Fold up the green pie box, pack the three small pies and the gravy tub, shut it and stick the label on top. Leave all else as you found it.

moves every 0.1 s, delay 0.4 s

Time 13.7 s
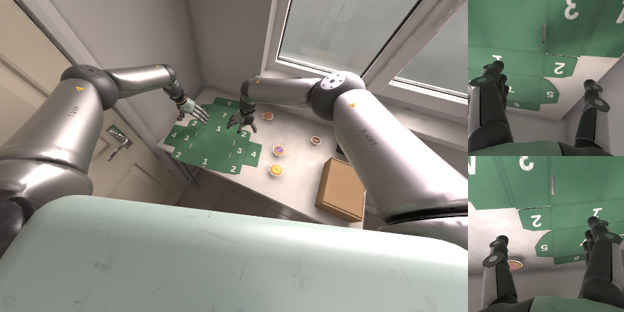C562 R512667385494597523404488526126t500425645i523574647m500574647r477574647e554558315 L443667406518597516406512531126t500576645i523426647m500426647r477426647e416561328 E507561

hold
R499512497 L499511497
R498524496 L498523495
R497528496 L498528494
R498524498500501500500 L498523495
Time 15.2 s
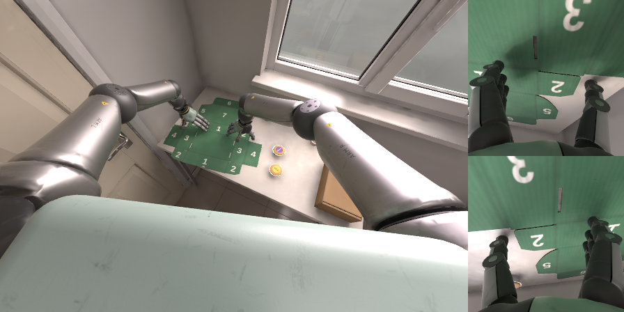C562 R510682384494597523404488527126t500424645i523574647m500574647r477574647e547572312 L442682405517597516406511531126t500577644i523426647m500426647r477426647e422572327 E507561

L500500497
R501500498 Lt500497501
hold
R500500492 L503500492
R497501481500501500500t500501501 L507500483500501499500
R495500472500503501500 L509500475500502499500
R495500468500504501500t500502501 L508499472499503498500
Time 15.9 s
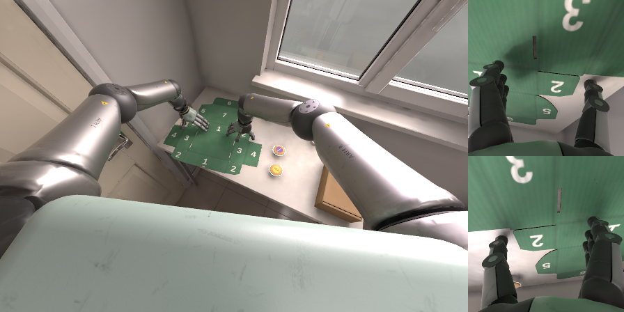C562 R510682384495597523404489527126t500424645i523574647m500574647r477574647e547572312 L442682405516597517406511531126t500576645i523426647m500426647r477426647e422572327 E507561

R497500468500504501500t500503501 L506499472499504498500
R497500468500504501500 L505500473499504499500t500496502
R497501469500504501500 L504500473499504499500
R498501469500504501500 L505500473499504499500
R501501468500504501500 L506500473500504499500
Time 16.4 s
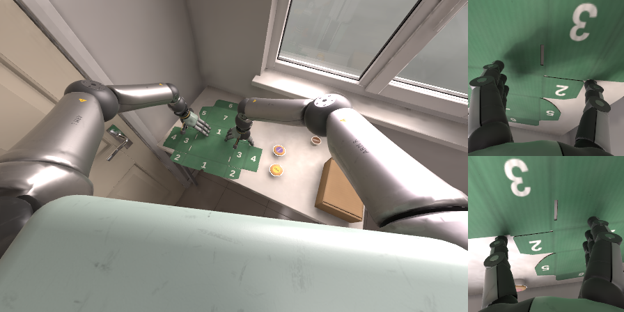C562 R508683373496597523405489530126t500423645i523574647m500574647r477574647e554570312 L444682396517597516407511535126t500577644i523426647m500426647r477426647e412568325 E507561

R504501468500504501500 L509500474500504499500
R507501469499504501500 L512500475499504499500
R510501470499504501500 L515500476499503499500t500496502
R513501471500503501500 L516500476499502499500t500495502
R514501471500503501500 L516500477499502499500
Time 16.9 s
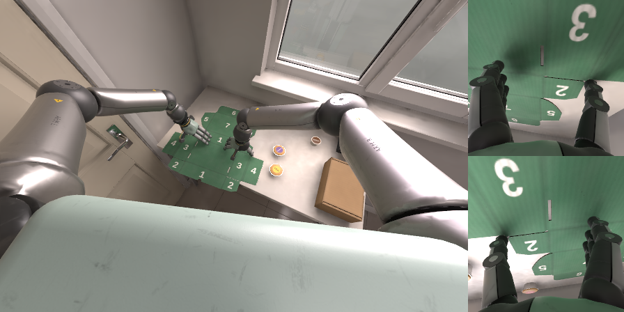C562 R507682357498597524408489537126t500424645i523574647m500574647r477574647e563570312 L447682383519597515410511542126t500576645i523426647m500426647r477426647e402565322 E507561

R511501477500503501500 L513501482499502499500
Rt500502500 L507501489t500495502
R502502496
Lt500494502
hold
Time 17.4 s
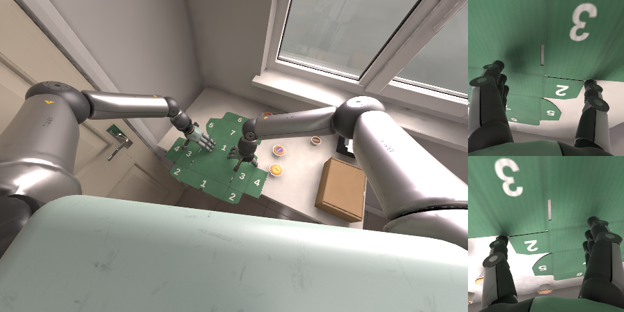C562 R512682343499597524410489542126t500424645i523574647m500574647r477574647e572571311 L453682372519597514412511546126t500576645i523426647m500426647r477426647e398565320 E507561

Rt500501501 L500491495499501499500t500498501i500504500m500504500r500504500
L498474491500502499500t500499500i500507500m500507500r500507500
L494466484502507501500t500501500i500510500m500510500r500510500
R501501498 L490475473505516504500i500510500m500510500r500510500
R496494498500500502500 L487487466508522506500i500510500m500510500r500510500e478485486
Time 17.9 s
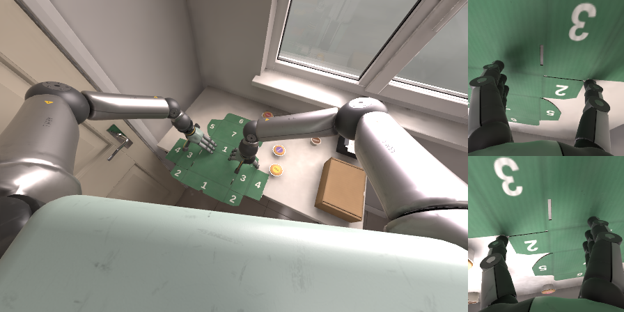C562 R513683341500597523410489543126t500425644i523574647m500574647r477574647e574571310 L454682370519597514412511547126t500575645i523426647m500426647r477426647e398565320 E507561

R486482499498499502500 L487493465509524507500i500510500m500510500r500510500e480488486
R471480503495499501500 L487495466509524507500i500511500m500511500r500511500e479494483
R456491506490500500500t500499500 L487495466509524507500i500511500m500511500r500511500e476501478
R449501508489500499500 L486495466509524507500i500511500m500511500r500511500e476502476
R453506506490500499500 L486496466509524507500i500511500m500511500r500511500e475504473
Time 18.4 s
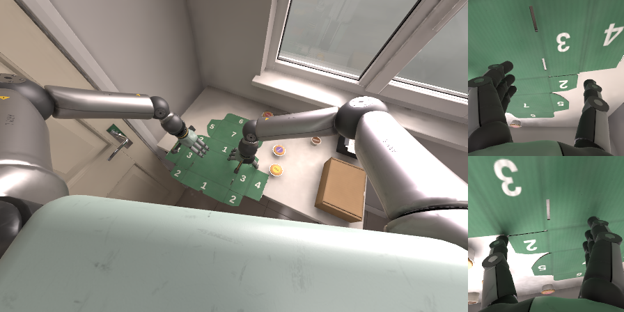C562 R511681341499597522410489542126t500425645i523574647m500574647r477574647e573571311 L449670358517597518427501568117t500576645i523441647m500441647r477441647e387556314 E507561

R467509504492501500500 L487496466509524507500i500511500m500511500r500511500e476507469
R486513501 L488495466509524507500i500512500m500512500r500512500e476504467
R499512499500500500500 L490495466509524507500t500499500i500500499m500500499r500500499e477504464
L491497466509523507500t500488502i500502499m500502499r500502499e478505461
L495501466509524507500t500499500i500502500m500502500r500502500e483506464
